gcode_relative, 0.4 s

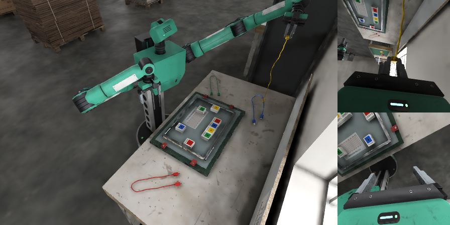R 333 -277 299, 0 0 -100, 0 -100 0, 110. L 654 458 557, 31 -71 -63, 92 39 2, 17. Base. Camera 1093 -696 1053, -56 41 -72, 61 79 -3

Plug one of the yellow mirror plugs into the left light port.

T1 G91 G1 X0.1 Y-0.4 Z-0.1
T2 G91 G1 X10.4 Y10.0 Z2.5 A-3.0 B-1.0 C4.8 S0.0
